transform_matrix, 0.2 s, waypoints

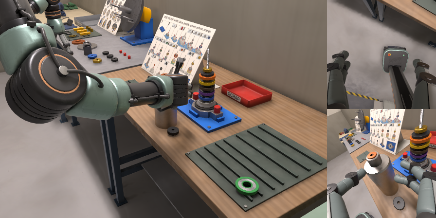R 487 -311 175, 70 63 -35, 56 -78 -28, 61, tips 0 -40 139, 12 46 147, -12 31 131. L 458 259 180, 0 0 -100, 0 -100 0, 126, tips 0 75 145, 12 -74 147, -12 -74 147. Base. Camera -168 -852 550, 66 58 -48, 64 -76 -3
right matrix: 0.446 0.562 0.697 0.487 0.003 -0.780 0.626 -0.311 0.895 -0.277 -0.349 0.175; gripper: 0.061; thumb: 0.000 -0.040 0.139; index: 0.012 0.046 0.147; middle: -0.012 0.031 0.131
left matrix: 1.000 0.000 -0.002 0.458 0.000 -1.000 0.000 0.259 -0.002 0.000 -1.000 0.180; gripper: 0.126; thumb: 0.000 0.075 0.145; index: 0.012 -0.074 0.147; middle: -0.012 -0.074 0.147
base: 0.000 0.000 0.000

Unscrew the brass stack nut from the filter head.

right matrix: 0.603 0.422 0.677 0.498 -0.090 -0.808 0.583 -0.313 0.793 -0.412 -0.449 0.186; gripper: 0.048; thumb: 0.000 -0.029 0.135; index: 0.012 0.038 0.146; middle: -0.012 0.029 0.132
left matrix: 1.000 0.000 -0.001 0.458 0.000 -1.000 -0.001 0.259 -0.001 0.001 -1.000 0.180
